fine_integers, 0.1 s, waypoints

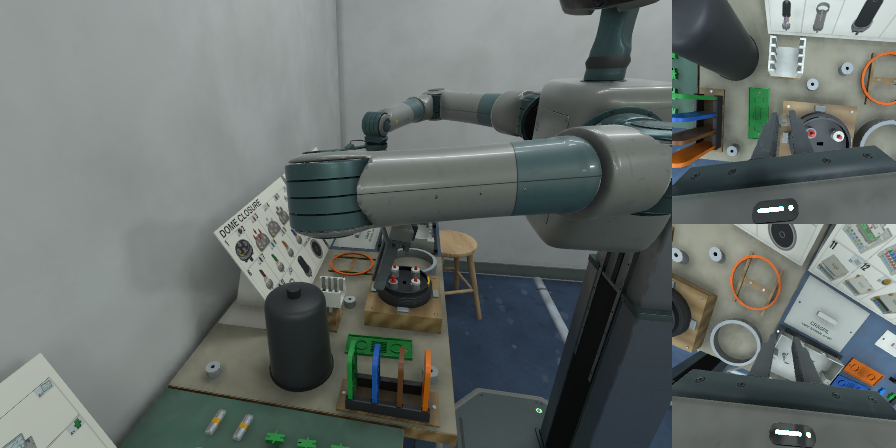R 505 -303 168, 0 0 -100, 34 -94 0, 30. L 449 83 132, 24 5 -97, 23 -97 0, 21. Base. Camera 373 785 601, 22 -88 -41, -97 -22 -4
50452,-30328,16807,30952,5372,34,2976,44946,8254,13210,-30725,-3535,-3847,2064,0,0,0

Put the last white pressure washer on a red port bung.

50454,-30321,16803,30923,5250,60,2976,43521,4878,14326,-30710,-3510,-3670,948,-4,3,-3
